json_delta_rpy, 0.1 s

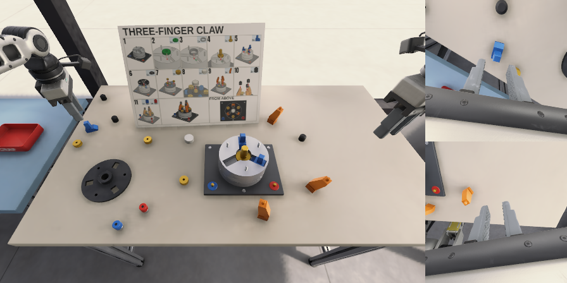R 380 -360 193, 0 0 -100, 30 -96 0, 22. L 553 411 81, -1 0 -100, -92 -40 0, 36. Base. Head 0 52. Camera 115 0 489, 62 0 -78, 0 -100 0

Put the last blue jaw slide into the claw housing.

{"right": {"position": {"x": -0.1, "y": -0.9, "z": 0.1}}, "left": {"position": {"x": -0.1, "y": 0.2, "z": -0.9}, "rotation": {"roll": -0.1, "pitch": 0.0, "yaw": -0.3}}}
